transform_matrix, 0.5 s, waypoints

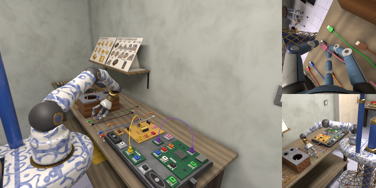R 396 375 41, -62 6 -78, 78 1 -62, 20, tips 0 -39 146, 7 4 147, -6 3 146. Base. Camera 17 -637 588, 57 75 -33, 80 -60 2
matrix: 0.027 0.783 -0.621 0.396 0.998 0.013 0.059 0.375 0.054 -0.621 -0.782 0.041; gripper: 0.020; thumb: 0.000 -0.039 0.146; index: 0.007 0.004 0.147; middle: -0.006 0.003 0.146
base: 0.000 0.000 0.000

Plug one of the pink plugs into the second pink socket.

matrix: 0.028 0.503 -0.864 0.374 0.999 0.021 0.045 0.369 0.041 -0.864 -0.502 0.045; gripper: 0.017; index: 0.005 0.003 0.146; middle: -0.005 0.003 0.146
